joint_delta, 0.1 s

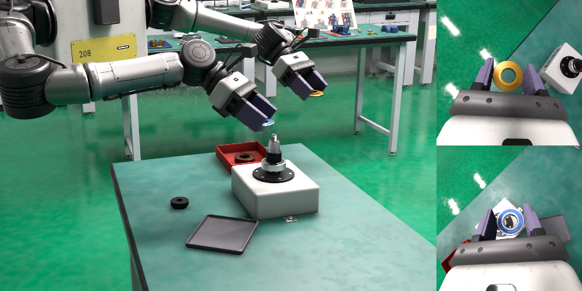R joints 76 28 -80 96 -145 58 56, 670 -52 202, 77 29 -57, 35 -94 0, 51. L joints 61 54 -65 120 -152 75 66, 579 254 187, 80 2 -60, 3 -100 0, 55. Torso joints 298. Base. Camera 1361 -900 521, -65 68 -33, 73 69 -2

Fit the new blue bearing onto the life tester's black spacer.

R500452497487477530527490 L500500500501500501501490
